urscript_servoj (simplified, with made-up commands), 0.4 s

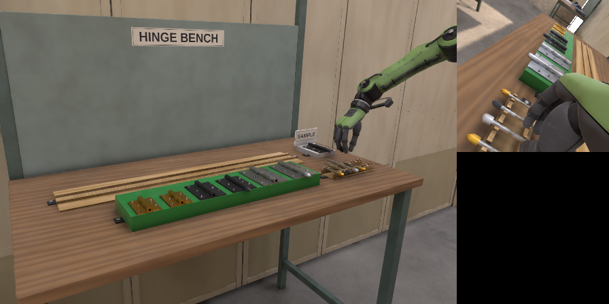R joints -44 120 80 43 87, 495 -435 84, -1 5 -100, 70 71 3, 17, tips 15 31 125, 23 63 126, 6 63 125, -10 40 66. Torso joints 651. Base. Camera 611 829 431, 23 -93 -29, -97 -24 2
servoj([-0.7682, 2.1012, 1.3981, 0.7491, 1.5252])
rq_move(211)
set_thumb([0.015, 0.031, 0.125])
set_index([0.023, 0.063, 0.126])
set_middle([0.006, 0.063, 0.125])
set_ring([-0.010, 0.040, 0.066])
set_torso([0.651])
set_base([0.000, 0.000, 0.0000])

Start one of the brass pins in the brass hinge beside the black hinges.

servoj([-0.8095, 2.0739, 1.4209, 0.7206, 1.4959])
set_thumb([0.015, 0.032, 0.124])
set_middle([0.006, 0.062, 0.125])
set_ring([-0.010, 0.041, 0.066])
